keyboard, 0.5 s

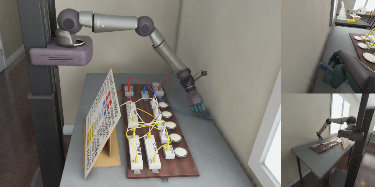R 387 675 1135, 53 85 -2, -4 0 -100, 9, tips 18 30 106, 18 64 108, 6 44 75, -10 40 67, -22 39 60. Base. Camera 1510, 3 46 89, 100 -6 0

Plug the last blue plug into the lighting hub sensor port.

> d13 f22 s14
